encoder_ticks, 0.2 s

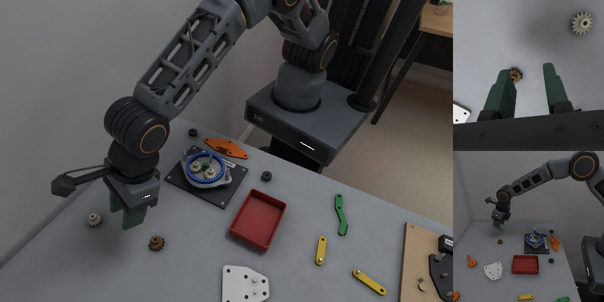R joints 1 42 79 -3 41 9, 663 -14 104, 31 -4 -95, -14 -99 -1, 36. Torso joints 450. Base. Camera 758 279 566, -54 -41 -74, -65 76 5
2056,2527,2941,2014,2516,2154,36,450,0,0,2048

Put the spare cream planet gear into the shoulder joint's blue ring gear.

2093,2554,2891,1983,2544,2243,36,450,0,0,2048
